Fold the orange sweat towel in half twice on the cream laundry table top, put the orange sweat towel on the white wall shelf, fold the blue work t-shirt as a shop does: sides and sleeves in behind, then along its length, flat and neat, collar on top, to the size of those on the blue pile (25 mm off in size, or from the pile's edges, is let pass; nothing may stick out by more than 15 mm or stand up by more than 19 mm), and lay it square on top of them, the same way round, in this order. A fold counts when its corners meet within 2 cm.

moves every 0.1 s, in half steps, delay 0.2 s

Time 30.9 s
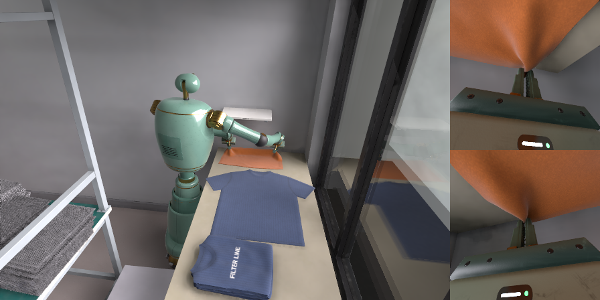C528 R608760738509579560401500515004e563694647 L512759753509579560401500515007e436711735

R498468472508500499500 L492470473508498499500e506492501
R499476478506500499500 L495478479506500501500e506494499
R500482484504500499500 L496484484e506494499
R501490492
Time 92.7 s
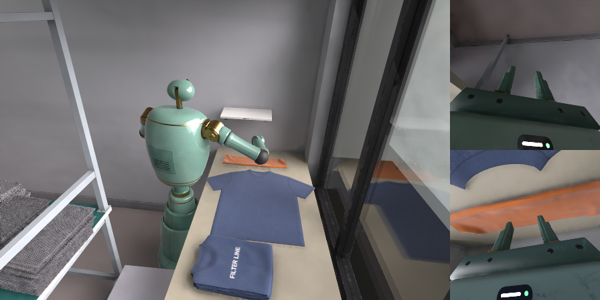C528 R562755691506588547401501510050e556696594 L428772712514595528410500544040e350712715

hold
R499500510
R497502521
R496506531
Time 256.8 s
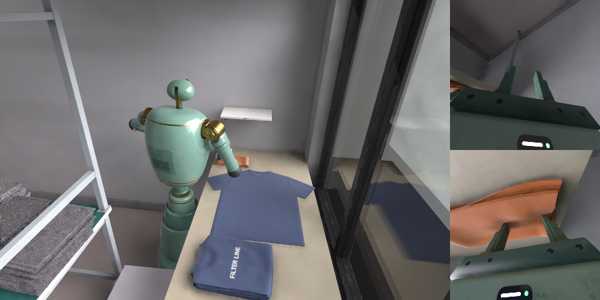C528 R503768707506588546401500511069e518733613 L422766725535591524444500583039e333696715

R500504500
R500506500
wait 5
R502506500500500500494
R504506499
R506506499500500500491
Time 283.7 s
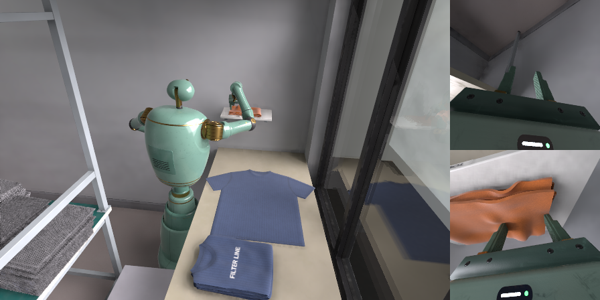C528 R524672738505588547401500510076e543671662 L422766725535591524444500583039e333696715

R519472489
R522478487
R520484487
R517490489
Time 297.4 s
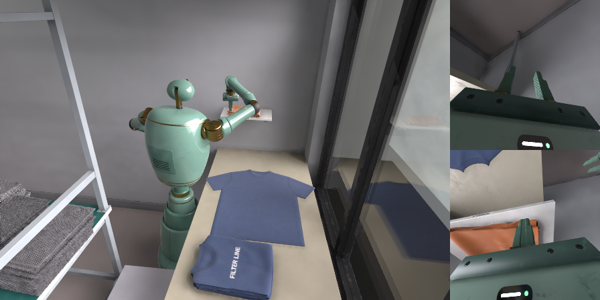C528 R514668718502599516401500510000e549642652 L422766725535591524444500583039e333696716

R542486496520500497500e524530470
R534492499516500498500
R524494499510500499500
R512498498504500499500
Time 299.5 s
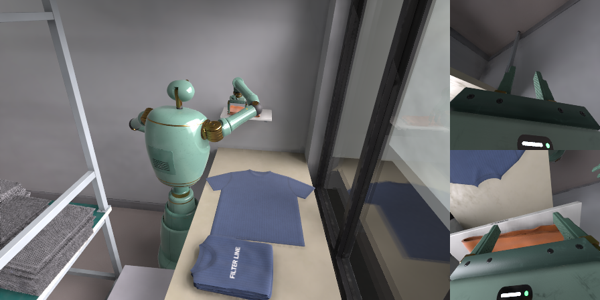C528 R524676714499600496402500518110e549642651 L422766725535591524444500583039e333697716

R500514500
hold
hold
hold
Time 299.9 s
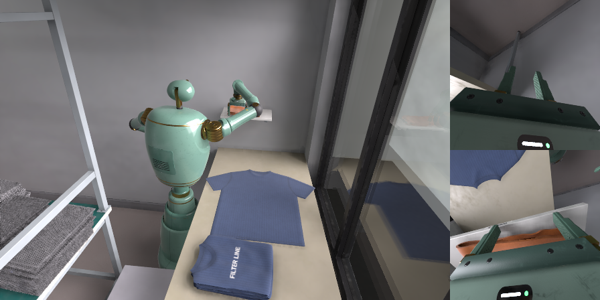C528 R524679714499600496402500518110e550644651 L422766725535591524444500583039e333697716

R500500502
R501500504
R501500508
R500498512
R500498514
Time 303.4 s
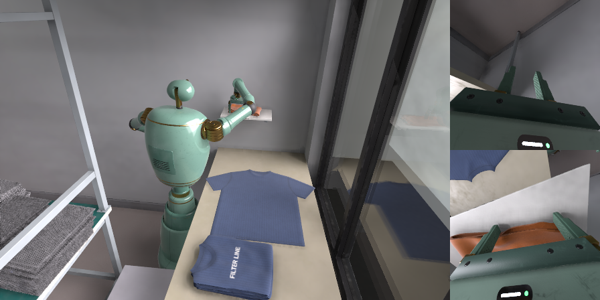C528 R526679727500600496403501524110e542645661 L422766725535591524444500583039e333696716

R496496472
R496494472502498500500
R499490476510496499500
R501486480516494498500
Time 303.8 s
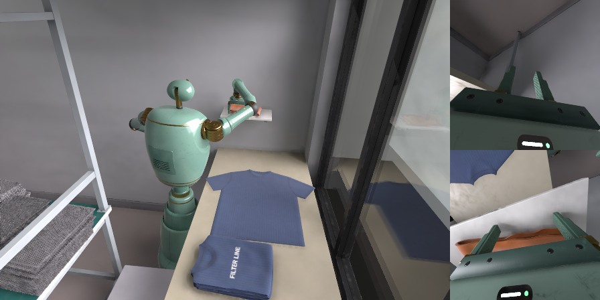C528 R525679722500600497403501524110e546644656 L422766725535591524444500583039e333696716

R506482483516492498500
R508476485516490498500e520512473
R510472486518490497500
R512468488518492497500
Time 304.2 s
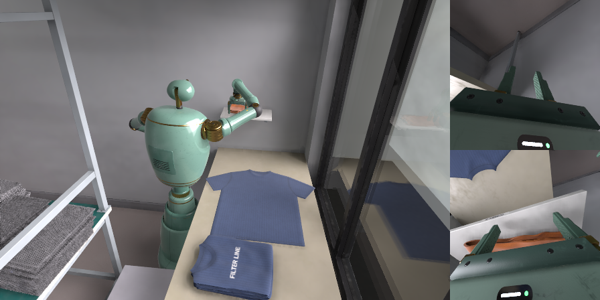C528 R525675718501600508402500519110e551646650 L422766725535591524444500583039e333696716

R513466490516494498500
R511468492514494498500
R510474497510494499500
R508482499506496499500
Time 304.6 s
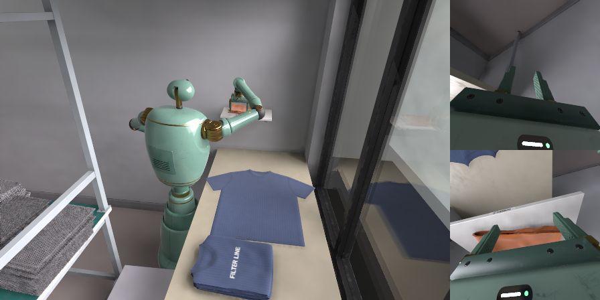C528 R528669715503598521401500513110e554646644 L422766725535591524444500583039e333696716

R504490499504498499500
hold
hold
hold
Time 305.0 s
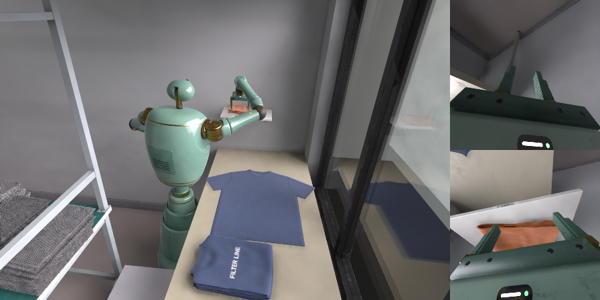C528 R530665715502597525401500510110e555646643 L422766725535591524444500583039e333696716

hold
R495500493502500500484
R488500488504500499467
R486498486506500499500
R488498486506500499484
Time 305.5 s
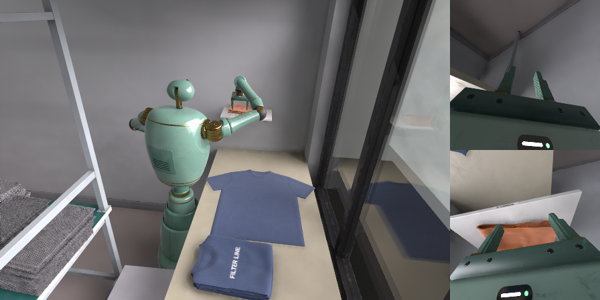C528 R528666714503596527401500510077e556646642 L422766725535591524444500583039e333696716

R488498486506500499500
R486498486506500499483
R486498486506500501500
R488500488504500501500
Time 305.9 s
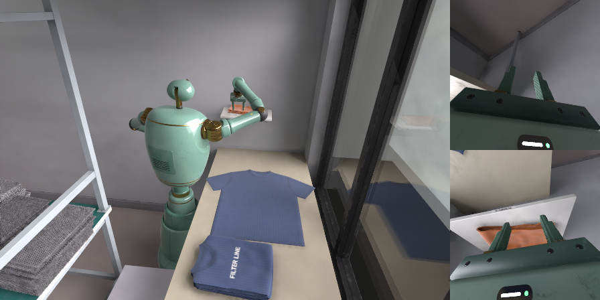C528 R525665711504595532401500510044e557647639 L422766725535591524444500583039e333696716

R493500491502500500500
hold
hold
hold
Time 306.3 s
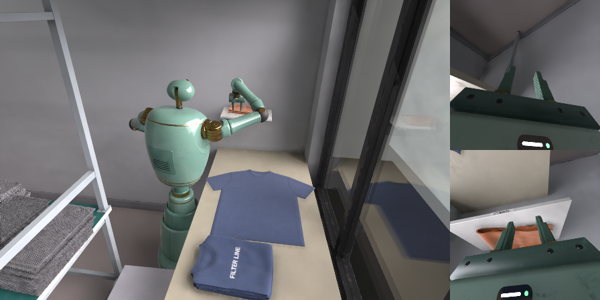C528 R524665710504594534401500510044e558647638 L422766725535591524444500583039e333696716

L500498498500504502500
L499498496499510504500
L499496496499516508500
L497494496500520512500
L497492496500526516500
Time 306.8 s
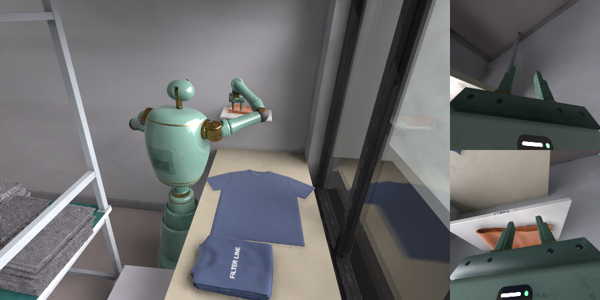C528 R524665709504594533401500510044e558647638 L422766724533592521450498587039e334696717

L497492494501528518500
L497492494501530518500
L495492495499530518497
L495490497499530518500
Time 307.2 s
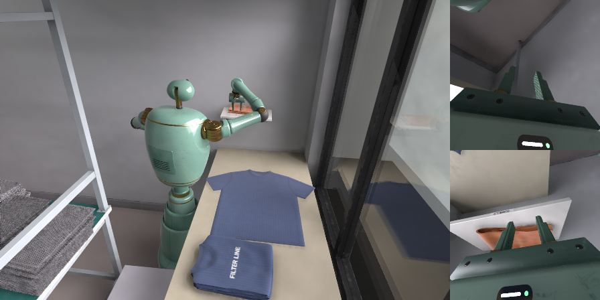C528 R524665710504594533401500510044e558647638 L422765723526595516467493594039e337694720

L497490496501528518500
L497492494501528518500
L495492495501530518500
L495490497501530518500
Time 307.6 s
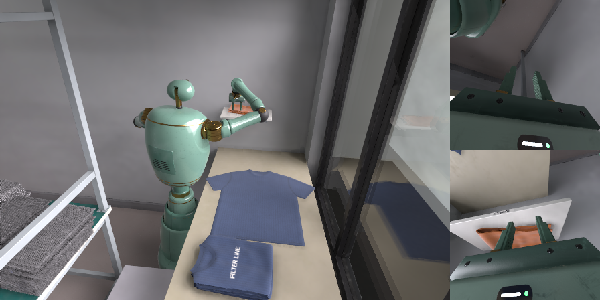C528 R524665710504594533401500510044e558647638 L421763723516598511490490599036e342694723

L495490497499530518500
L495492497499530518500
L497492496501528518497
L495490497501528518500
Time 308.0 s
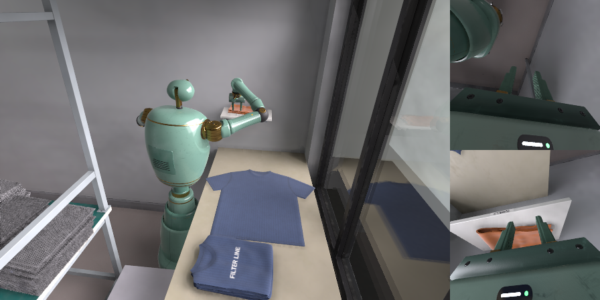C528 R524665710504594533401500510044e558647638 L420761722505599509514491599036e347693727

L495490497501530518500
L495490497501530518500
L497490496498528516500
L495492497498526516500
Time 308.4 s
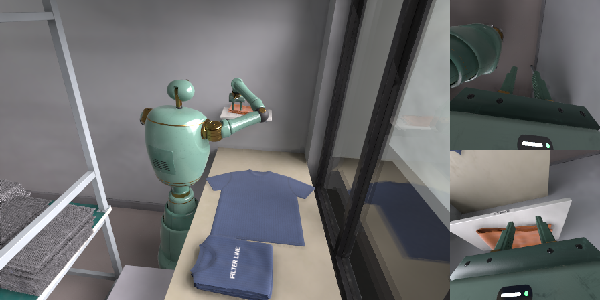C528 R524665710504594533401500510044e558647638 L419759721493599510540494592033e353692730

L496492499500524514500
L498494498501518510500
L498496498501510508500
L498496498501506504500
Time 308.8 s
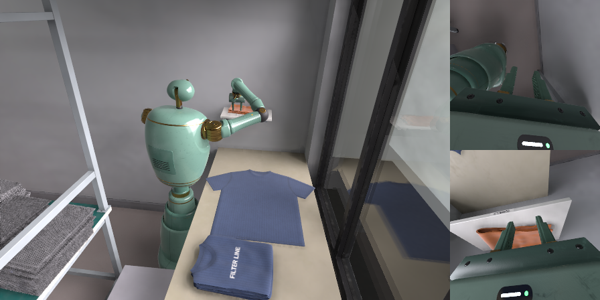C528 R524665710504594533401500510044e558647638 L418757721485598512555499583033e357691732

hold
hold
L500500500
hold
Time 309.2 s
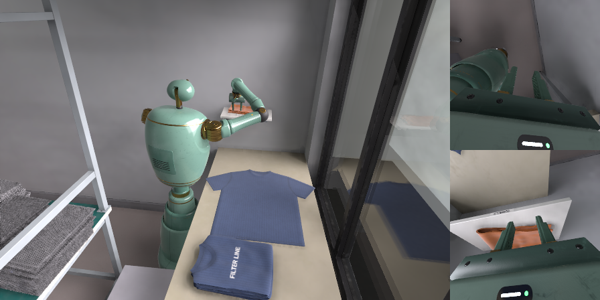C528 R524665710504594533401500510044e558647638 L418757721483598512557500582033e358690732

hold
Le507484507
Le515462518
Le522446523
Le526442523
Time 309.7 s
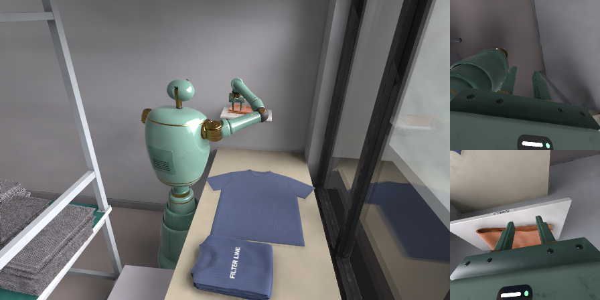C528 R524665710504594533401500510044e558647638 L418757721483598512558500582033e359687734

Le529442520
Le533438519
Le539436517
L502498498e542438512
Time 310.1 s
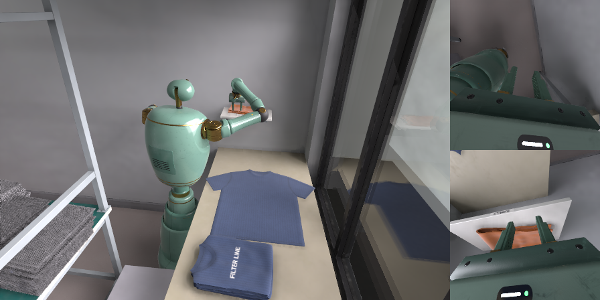C528 R524665710504594533401500510044e558647638 L418757721483598513558499582033e366674739

Le535452507
L500498500
hold
hold
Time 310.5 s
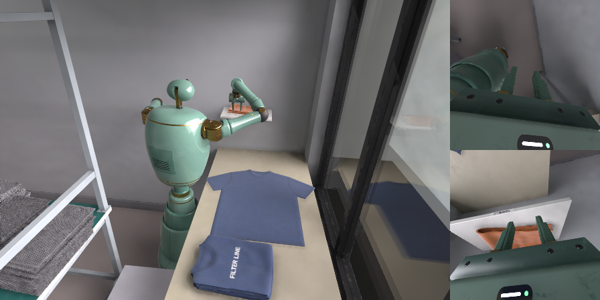C528 R524665709504594533401500510044e558647638 L418757721483598512558500582033e372664740

hold
hold
B499500498
B498501492
L500498498500498500500 B496501484
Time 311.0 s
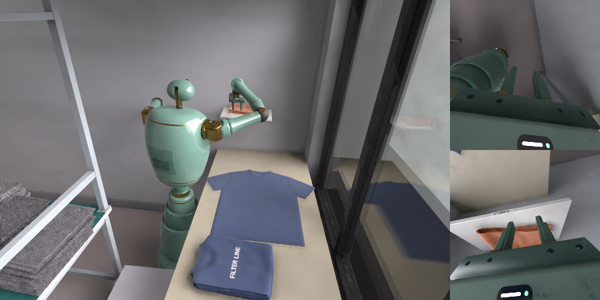C528 R524665709504594533401500510044e558647637 L418757721483598512558500582033e372664740

B495501477
L500498498500500500500 B493502470
L500500500 B491503462
B490504456
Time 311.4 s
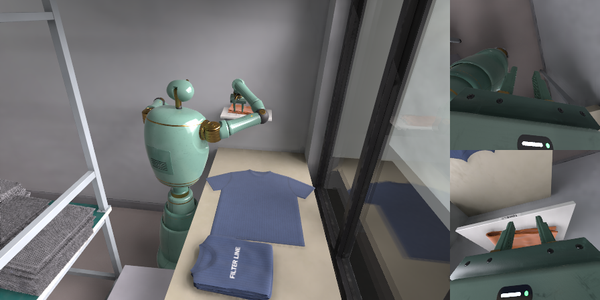C528 R528665701506594533401500517044e557647627 L423757719484598513563500578033e378664742

B488504450
B486504443
B485505438
B485506433
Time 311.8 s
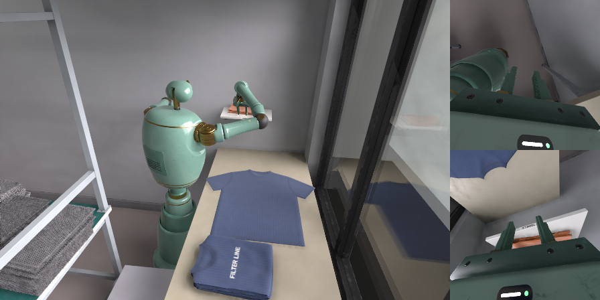C528 R535665681511594532405500532044e552647604 L434757715486598515574500568033e393664744

B484506429
B482506425
B482507422
B481507419
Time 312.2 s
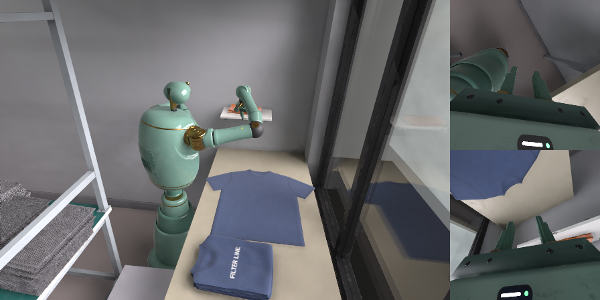C528 R539665652517594529414500551044e539647573 L448757707489598518586500550033e414664744

B481507418
B481507417
B480507416
B480507416
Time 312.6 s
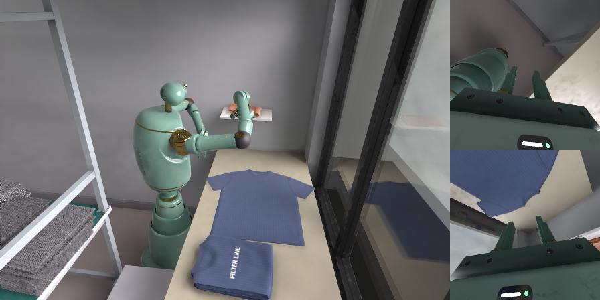C528 R535665613524594523431500573044e517647541 L463757691495598520597500525033e437664738

B481507417
B481507419
B482507422
B483507425
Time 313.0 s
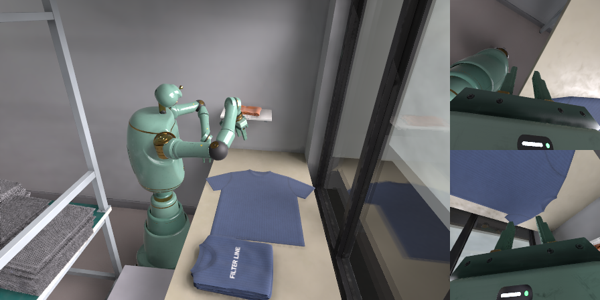C528 R524665585529594517449500586044e487647515 L471757676499598521600500503033e459664725

B483506428
B484505432
B485505438
B487505443
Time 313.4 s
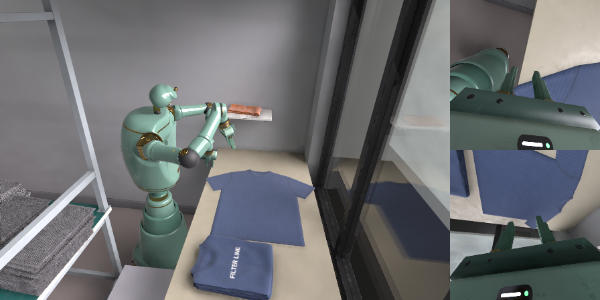C528 R508665559532594510469500595044e456647499 L475757661504598520598500481033e475664711

B488504448
B489504455
B491503462
B493502468
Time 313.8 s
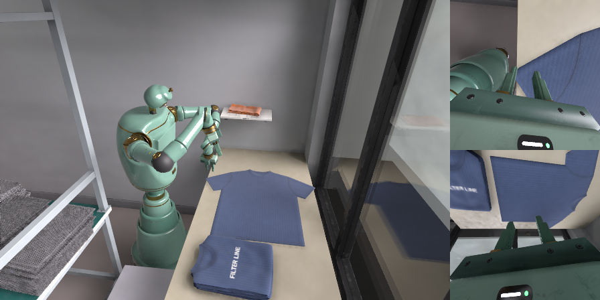C528 R493665544533594505484500599044e432647493 L477757649507598520594500466033e484664699

B494502475
B496501483
B498501491
hold
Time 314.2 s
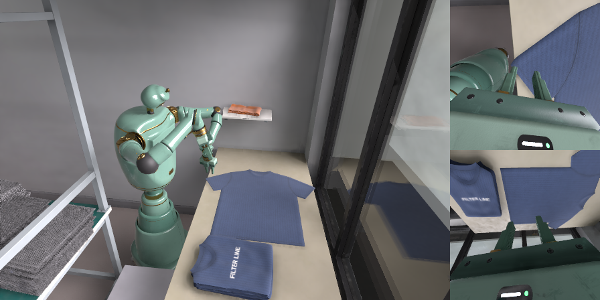C528 R484665537534594503492500600044e420647491 L476757643509598519591500458033e488664692

hold
hold
hold
R499504496500504502500
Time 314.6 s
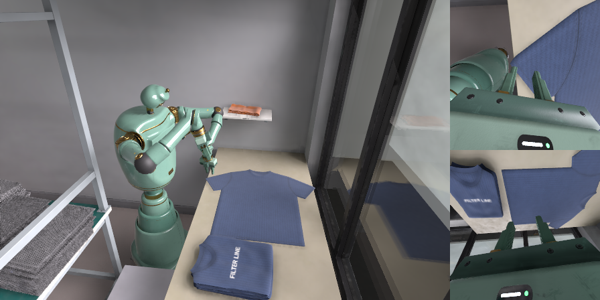C528 R484665537533594502493500600044e419647491 L477757642509598519591500458033e488664692

R499508492503508504500
R500514486505514505500 L501500504
R499520480505520507497 L499500504
R499528478505524509500 L499500504
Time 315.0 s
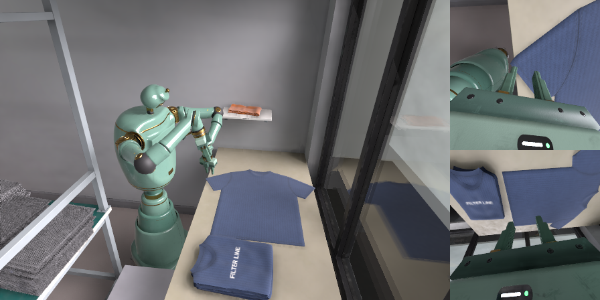C528 R484667535531595502499498600044e419647490 L477757643509598519591500458033e488664692

R501534476505526509500 L499500504
R501540476508526511500 L499500504500498500500
R501542476508526511500 L501500504
R501546478506528511500 L501500504
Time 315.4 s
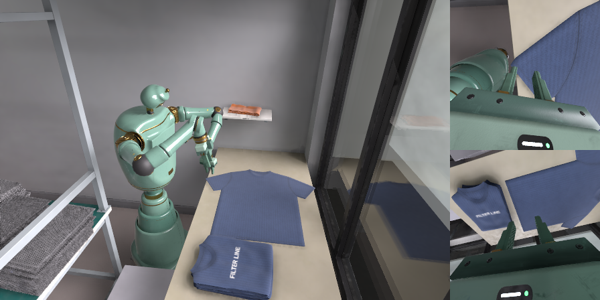C528 R484676529523597502520493598041e417649489 L477757644509598519591500459033e488664693

R501548480506528511500 L499500504e496512513
R501550482508528511500 L499500504
R501552482507526509497 L499500504
R501556480507526509500 L501502504
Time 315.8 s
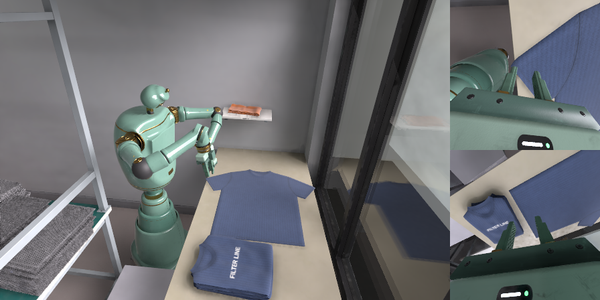C528 R485685525516599502539492592041e417653488 L477757644508598519591500459033e487666695

R501558482508528511500
R502560486506528511500e502532500 L498502502500498500500
R504562487506526511500 L498502502
R504564487507526509500 L498502502
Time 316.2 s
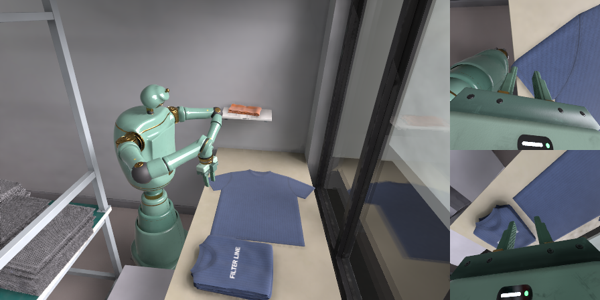C528 R485698521509600505557491581038e416659487 L477758645508598519591500459033e487666695

R502566488507528509497 L500502502
R502566488507528509500 L500502502
R503566490508526511500 L500502502
R503568492506526511500 L498504502
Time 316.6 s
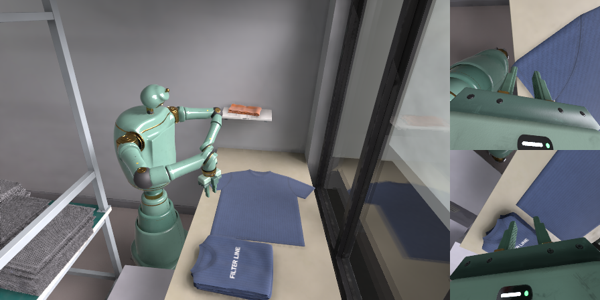C528 R486713518502600509573492567035e417665488 L477759645508598519591500460033e486667695

R503570493505528509500 L498504502
R505572493507528509500 L498504502500498500500
R505574495508526511497 L500504502
R505574495505526509497 L500504500
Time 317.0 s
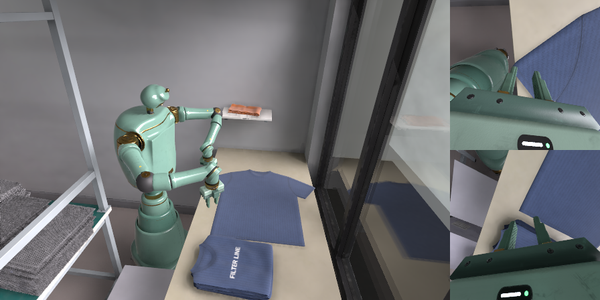C528 R487728517496599515586496550035e419672490 L477760646508598519592500460033e486667696

R506574497505524507500 L498506500
R506580497505516505500 L498512500
R506584497 L500520500
R506582497 L500526500
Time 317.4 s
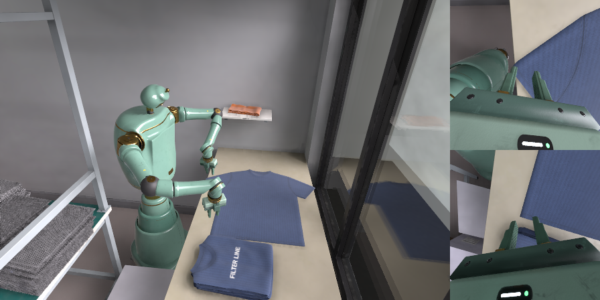C528 R488745516492598520594500535032e422680493 L476761646508598519592500460033e486668695

R506574497 L500528500
R504558499 L498522500
R504540499 L498514502e495520507
R502520500 L498506502
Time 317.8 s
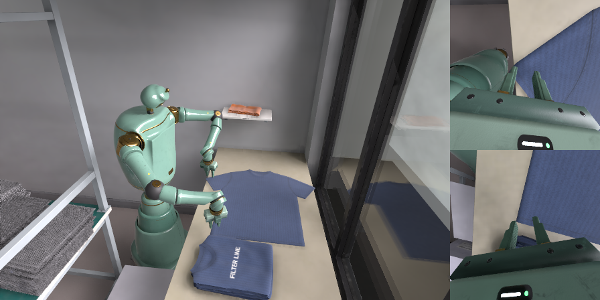C528 R489763515492598520594500535032e424688498 L477767646508598519592500460033e486672694

L500502500
hold
hold
R500500500
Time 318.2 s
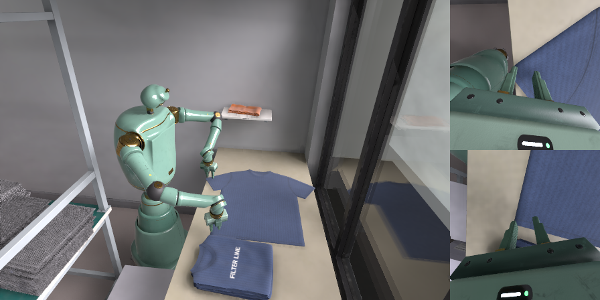C528 R489764515492598520594500535032e424689499 L477768646508598519592500460033e486674695

R498504502 L500502502
R498508502
R498512502 L498504500
R498514502 L498506500
R498516502 L500506500
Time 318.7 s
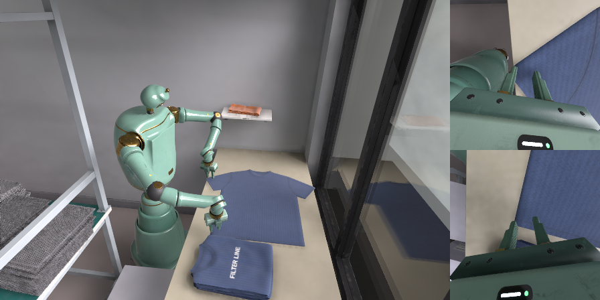C528 R489766515492598520594500535032e424690500 L477768646508598519592500460033e486675695

R498514502 L500506500
R498512502 L498504500
R498510500 L498504500
R498506500
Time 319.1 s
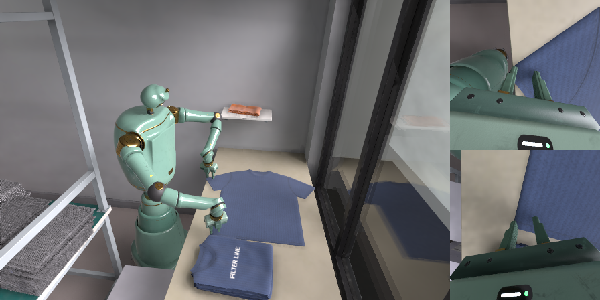C528 R489769516492598520594500535032e425692501 L477770646508598519592500460033e486676695

hold
hold
R500500500
R500502500 L500502500
R500504500 L500504500
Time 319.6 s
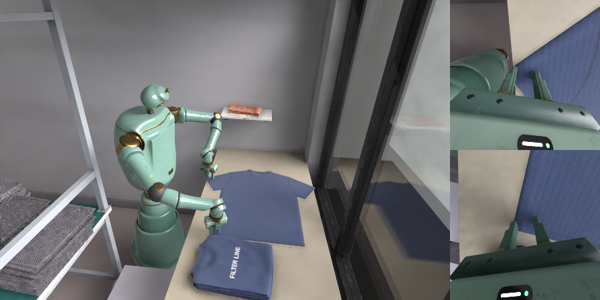C528 R489770516492598520594500535032e425692501 L477770646508598519592500460033e486676695

R500504500 L498504500
R498506500 L498504500
R498506500 L500504500
R500506500 L500506500
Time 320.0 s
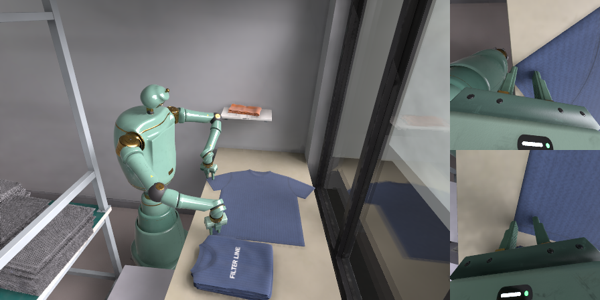C528 R489771516492598520594500535032e425693502 L477771646508598519592500460033e486677694

hold
L500504500
hold
R498506500
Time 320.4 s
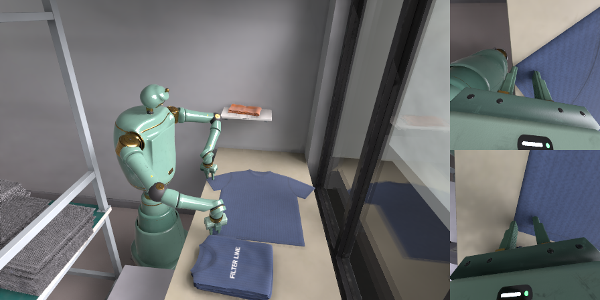C528 R489772516493598520594500535032e425693502 L477771646508598519592500460033e485677694

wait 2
R500506502500500500496 L500504500500500500495
L502504500
R502506502500500500493 L504504499500500500495
R504504501 L506504499
R505504503500500500497 L506504499500500500496
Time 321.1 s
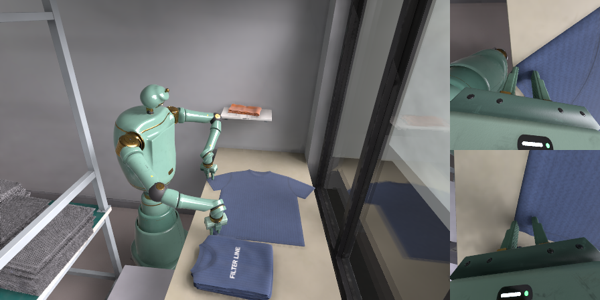C528 R489772516493598519593500536024e426693502 L477771646508598519592500460025e486677694

R505506503 L506504497
R505506503500500500495 L506504497500500500495
R505504503
R505504503500500500496 L506504499500500500496
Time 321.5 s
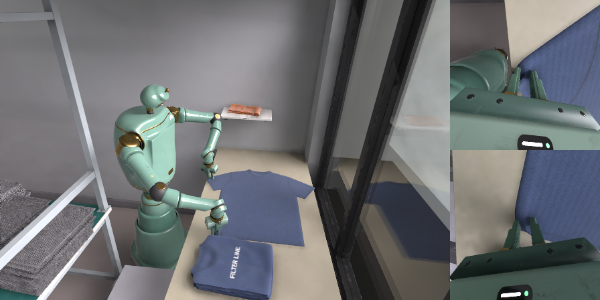C528 R490772516493598519593500536016e427693503 L478771645508598519592500460016e486676694

L506504499
R504506501502500500497 L506504499500500500497
R504506501 L506504497
R504504501500500500497 L506504497500500498497
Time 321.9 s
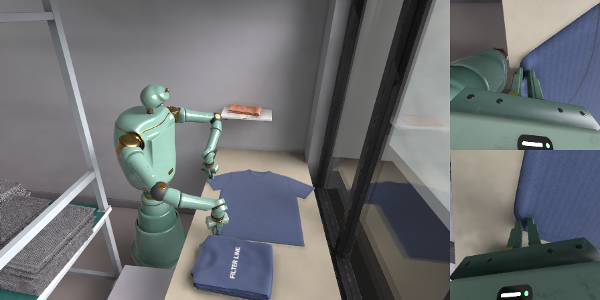C528 R491772517493598519593500536009e427693504 L479771645508598519592500460008e486676694

R505506503 L506504497
R505506503 L506504499
R505504503 L506504499
L506504499
